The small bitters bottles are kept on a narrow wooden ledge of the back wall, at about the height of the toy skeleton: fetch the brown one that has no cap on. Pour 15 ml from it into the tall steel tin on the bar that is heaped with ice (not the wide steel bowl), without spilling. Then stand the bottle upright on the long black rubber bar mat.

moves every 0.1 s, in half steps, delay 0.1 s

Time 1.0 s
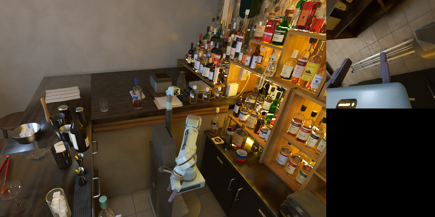C530 R516729420461589475496525597072e556676511

hold
E508502
E528507
E558515
E590523
E618531
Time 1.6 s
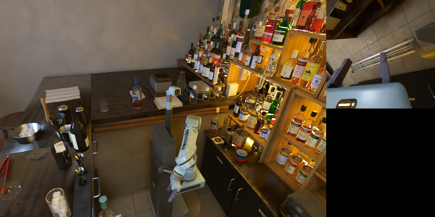C530 R516729420461589475496525597072e556676511

E639536
E652539
E654540
E647538
E628534
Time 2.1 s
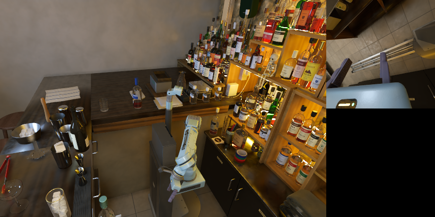C530 R516729420461589475496525597072e556676511

E602527
E569518
hold
hold
hold
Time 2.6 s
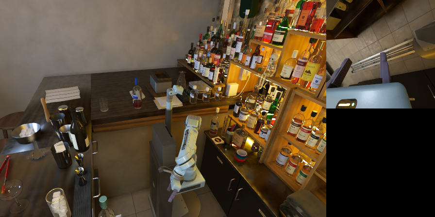C530 R516729420461589475496525597072e556676511

hold
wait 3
R500498500
R500492500e500492500
R500484500e500484500
R500478500e500476500
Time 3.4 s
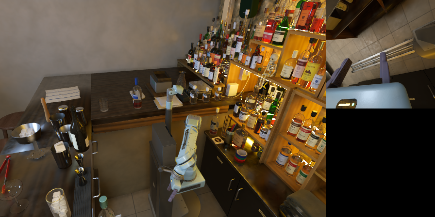C530 R516728420461589475496525597072e556676511

R500470500e500468500
R500460500e500460500
R500452500e500458500
R500450500e500458500
R500454500e500460500
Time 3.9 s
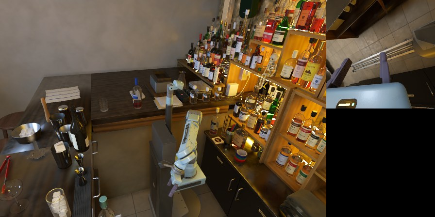C530 R516717420461589475496525597072e556667511

R500458500e500460500
R500462500e500460500
R500460500e500458500
R500458500e500458500
R500458500e500460500
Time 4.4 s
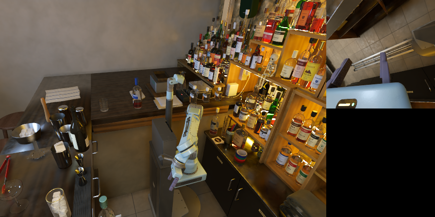C530 R516706420461589475496525597072e556655511

R500460500e500460500
R500462500e500460500
R500458500e500458500
R500460500e500458500
R500460500e500458500
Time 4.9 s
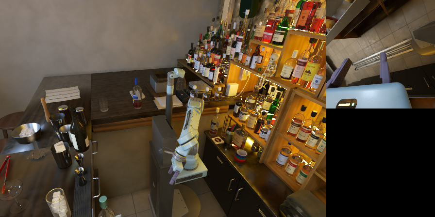C530 R516694420461589475496525597072e556644511

R500458500e500458500
R500458500e500458500
R500458500e500458500
R500458500e500458500
R500458500e500458500
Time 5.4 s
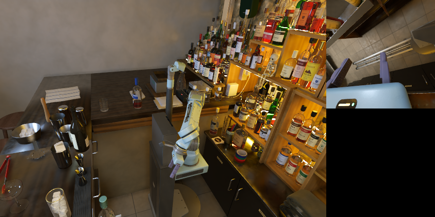C530 R516683420461589475496525597072e556633511

R500460500e500458500
R500458500e500458500
R500458500e500458500
R500458500e500458500
R500460500e500458500
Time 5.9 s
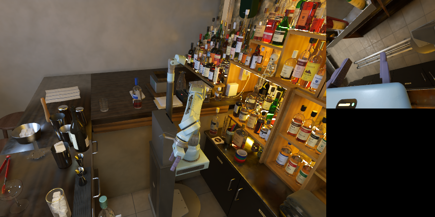C530 R516671420461589475496525597072e556621511

R500460500e500458500
R500460500e500458500
R500464500e501458498
R500472500e501462498
R500482500e499474497
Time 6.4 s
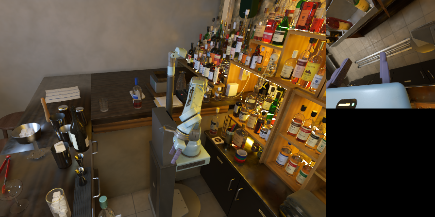C530 R516661420461589475496525597072e556609511

R500490500e498488499
hold
hold
R515494492499500504494
R534490482496500505500
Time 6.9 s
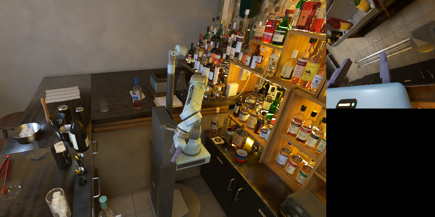C530 R517659420461589476496525597072e556606511

R556486472495500509500
R572482467494502513500
R594478466492500516500
R610474468492498518500
R617474474492496518500
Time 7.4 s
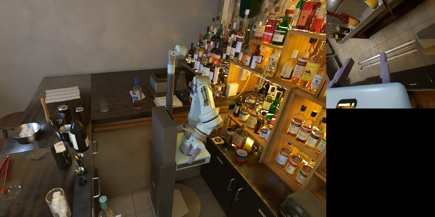C530 R536654412451582470493530595066e560606509

R616474480491496520500
R617472491491494520500
R621472497491492520500
R618474506493492521500
R618474513493490521500
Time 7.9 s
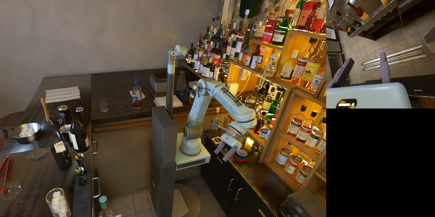C530 R569646409438568461482536592066e568607504

R618474521492488518500
R617472529492488518500e535506491
R612472536491488520500
R611472540491486520500
R610474550492484518500
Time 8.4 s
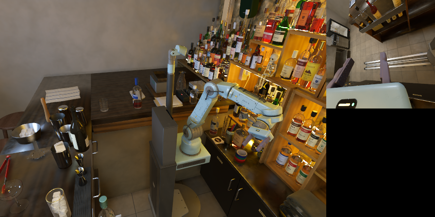C530 R601639417432552449465538585066e578609502

R604474554492482518500
R602472562491480520500
R601472568491480520500
R595474574492478518500e533506522
R589472579490476516500
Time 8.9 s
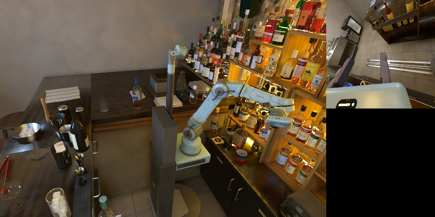C530 R630631434435535433443537574066e590611506

R586472584489474515500
R582474589490474518500
R576474593490472516500
R569472595489470513500
R565474602489468513500
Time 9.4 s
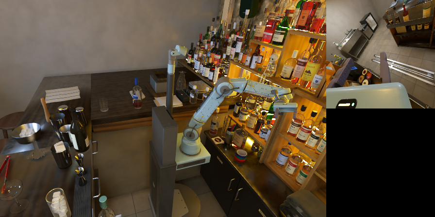C530 R652624458451519415422533552066e597612516

R560476605489466513500e501498534
R554474607487464513500
R549472612488462511500
R543474616489460509500
R537476616489458509500
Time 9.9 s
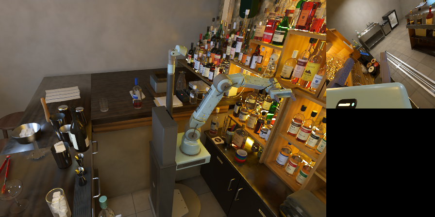C530 R667617488482505402406528519066e596611527

R532476618489454509500
R527476621491452508500
R520478623491450508500
R514478621490448505500e463488509
R509478623490444505500e459488503
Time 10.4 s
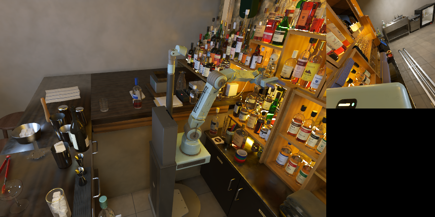C530 R675610522527495404406520472066e589608535

R503480623492440506500
R497480628494436506500
R492480628494434504500
R488484623496434505500
R485486618496434507500
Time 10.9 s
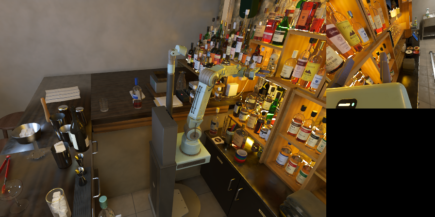C530 R674605557576491436437512423066e576605536

R480486614496432507500
R480488609496432505500
R477490611496432507500
R478490609496432507500
R481492606494434506500
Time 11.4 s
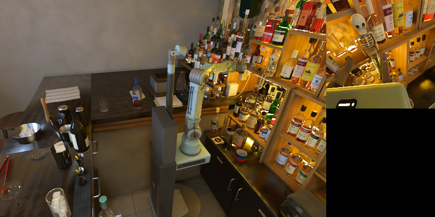C530 R668601588600494494494505400066e560604534

R484494604494434506500
R493496597494442504500
R503496585494452504500
R517498569497466503500
R526498549497480501500
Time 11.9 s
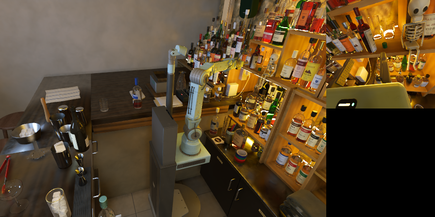C530 R665600615589500546546500411066e561604534

R526500530500490500500
R522500516
hold
hold
R501498498
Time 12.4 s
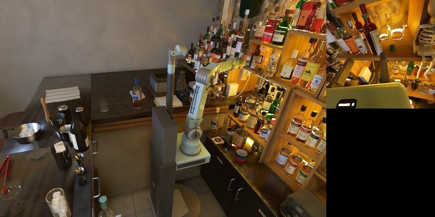C530 R670600621586500551551500414066e570605536

hold
hold
R516504510
R533506522
R554510535498500499500
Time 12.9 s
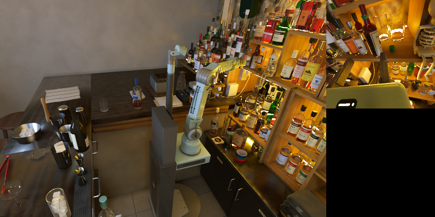C530 R672600622586500551551500414066e571605537

R564508541
R571508545
R572506543
R561502538e574530529
R552500533
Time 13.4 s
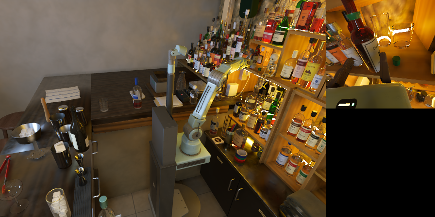C530 R690602634586500551551500414066e592610545

R542500525
R529500520
R520498511
R516500508
hold
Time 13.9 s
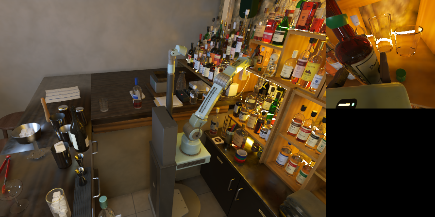C530 R699602639586500551551500414066e604616551

hold
hold
hold
R492500499500500500477
R485500499
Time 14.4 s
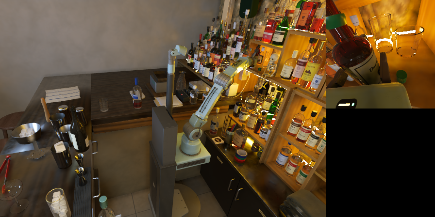C530 R700602640586500551551500414066e605617552

R487498500
hold
hold
hold
R496494499
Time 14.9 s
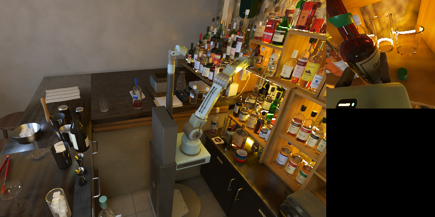C530 R698602639586500551551500414051e603616551

R493484496
R477472486
R462468476
R442468466
R429474459
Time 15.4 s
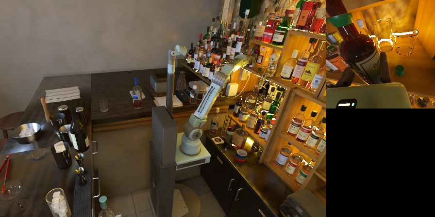C530 R692597636586500551551499414051e599614548

R421482454
R422488455
R432494458
R445496464
R460496476
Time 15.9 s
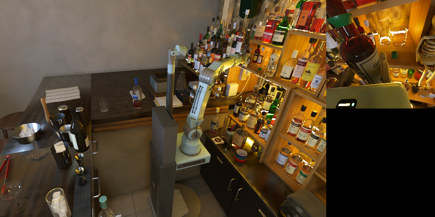C530 R672594624586500551551499414051e576606538

R474498483
R488500492
hold
hold
R500498500
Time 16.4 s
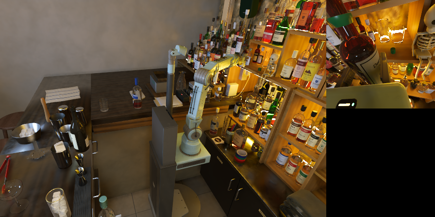C530 R667594621586500551551499414051e568604536

hold
B500500501
B500500503
B500500507
B500500511
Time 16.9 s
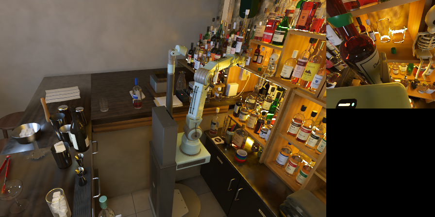C530 R666593622586500552552499414051e567604536

B500500514
B500500518
R500498500502500501500 B500500522
B500500526
B500500529
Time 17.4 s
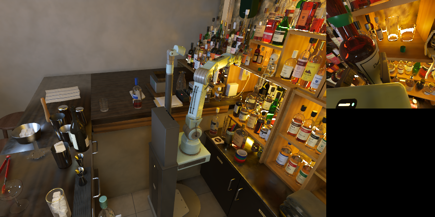C530 R659593630582500557557500418051e567604537

B500500532
B500500535
B500500538
B500500541
B500500545
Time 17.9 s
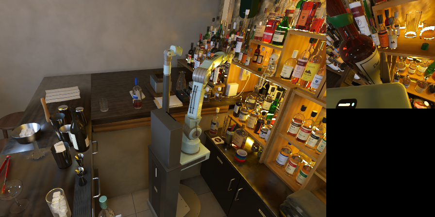C530 R644593644574500568568500426051e565604540

B500500549
B500500552
B500500554
B500500556
B500500560
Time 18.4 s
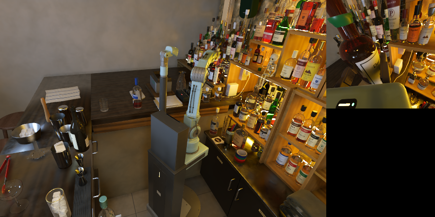C530 R619593661559500581581500441051e562604543

B500500562
B500500565
B500500567
B500500569
B500500572
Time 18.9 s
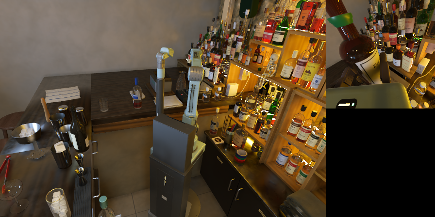C530 R583593674537500593593500463051e557604546

B500500574
B500500575
B500500577
B500500579
B500500580
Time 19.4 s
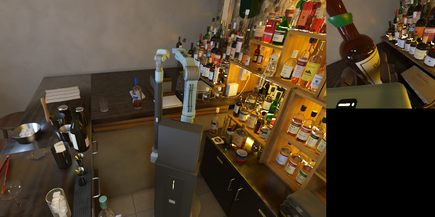C530 R538593679509500600600500491051e550604548

B500500581
B500500582
B500500584
B500500585
B500500585
